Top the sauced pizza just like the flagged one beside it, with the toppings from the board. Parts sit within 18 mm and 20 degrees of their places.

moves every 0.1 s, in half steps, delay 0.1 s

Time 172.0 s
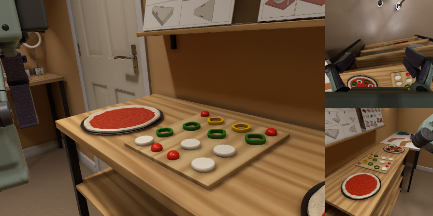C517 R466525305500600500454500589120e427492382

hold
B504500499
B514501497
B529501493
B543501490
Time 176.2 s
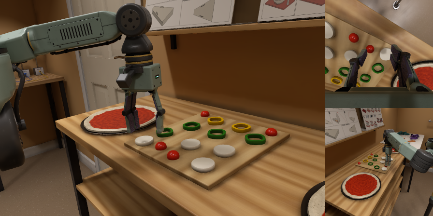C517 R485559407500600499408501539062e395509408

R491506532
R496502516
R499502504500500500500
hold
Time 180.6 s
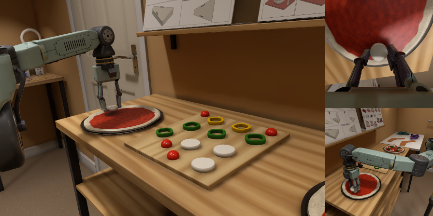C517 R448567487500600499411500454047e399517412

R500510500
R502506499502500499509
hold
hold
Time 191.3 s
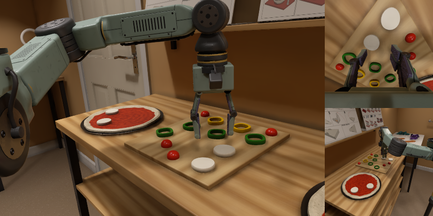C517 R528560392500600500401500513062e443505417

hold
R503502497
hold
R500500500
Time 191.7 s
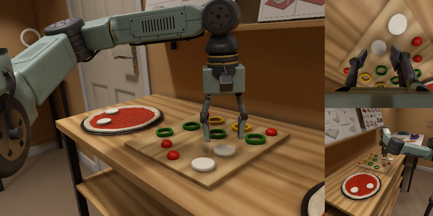C517 R531560390500600500401500514062e445505417

R500502500
R500516500
R500532500
R500536500
R500530500
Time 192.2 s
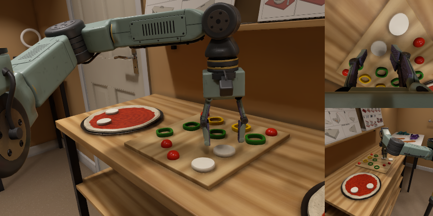C517 R531563390500600500401500514062e445506417

R500520500
R500512500500500500483
R500508500
hold
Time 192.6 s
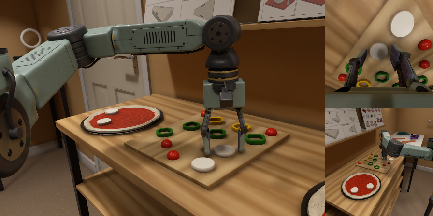C517 R531568390500600500401500514059e445509418

R500502500
hold
R501496502
R500490500
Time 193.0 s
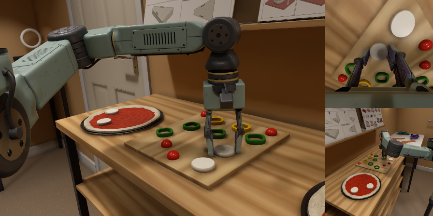C517 R531569390500600500401500514047e445509418

R500476500
R500464500
R500464500
R500474500
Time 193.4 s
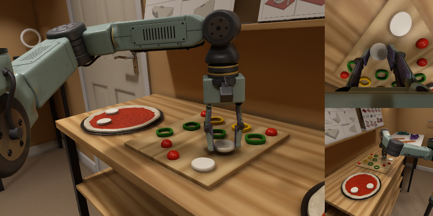C517 R531563390500600500401500514047e445506417

R500486500
hold
hold
hold
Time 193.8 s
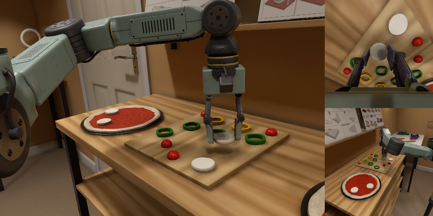C517 R531561390500600500401500514047e445505417

R487496520
R474494545
R457490573
R447490589
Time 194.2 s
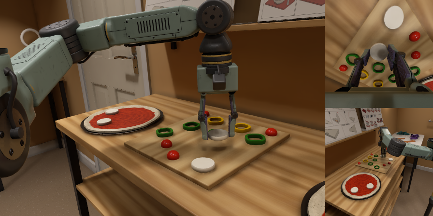C517 R526560398500600500401500514047e438506417

R441490599
R440494601
R442498600
R442500600
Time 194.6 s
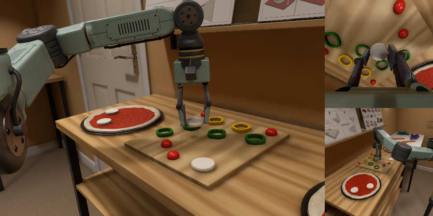C517 R514558418500600500401500514047e424508417

R440500601
R441500599
R440500601
R443500596
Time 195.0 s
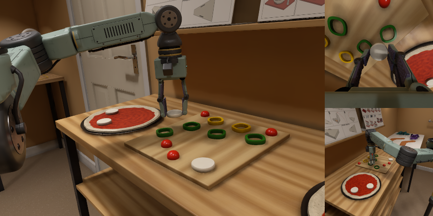C517 R502558439500600500401500514047e415511416

R443500598
R443500598
R441500599
R441500599
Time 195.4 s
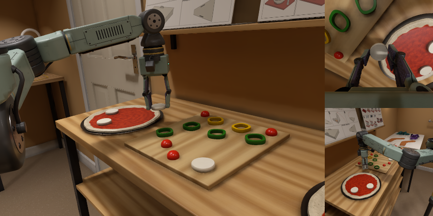C517 R492558456500600500401500514047e412512416

R442502600
R445506597
R450520586
R457534573
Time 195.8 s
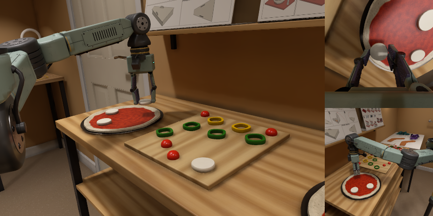C517 R478560478500600499401500514047e414514417

R477542542
R494542516
R502534501
R502522499
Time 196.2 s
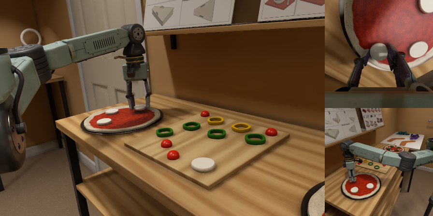C517 R475568484500600500401500514047e415518417

R502510499
R502506499500500500509
R502504499
hold
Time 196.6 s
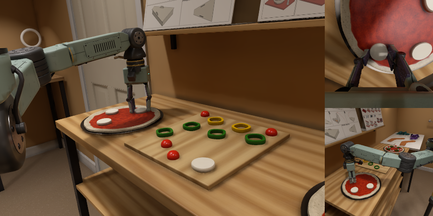C517 R475570484500600500401500514053e415519417

hold
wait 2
R499486498
R502472493
R511452474
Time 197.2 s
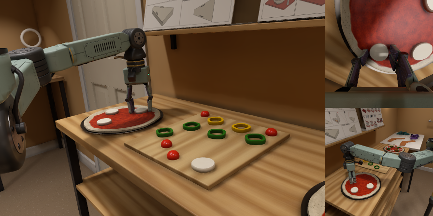C517 R475569484500600500401500514056e415518417

R520444448500502500506
R531454420
R536476402
R541490392
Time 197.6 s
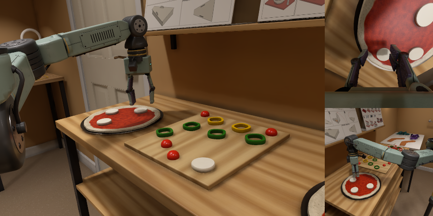C517 R479559474500600501401500515060e411513416

R541498390
R542500388
R542502388
R544500387
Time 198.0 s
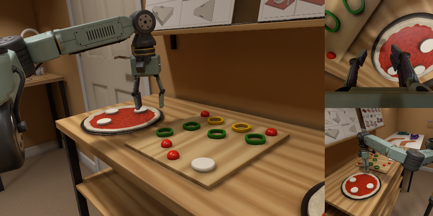C517 R487558452500600501401500515062e406511414

R544500387
R544500389
R544500389
R546500386
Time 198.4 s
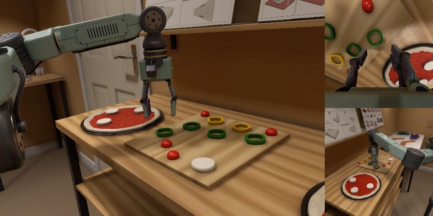C517 R497558426500600501401500515062e409509414

R544502387
R544502389
R544502387
R542504389
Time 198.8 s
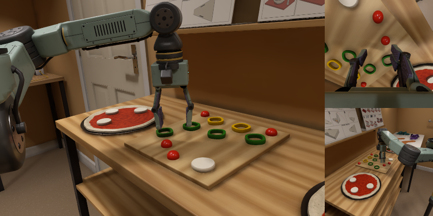C517 R506558404500600501401500515062e418506416

R542506389e564476504
R538508401
R532508418
R523506443
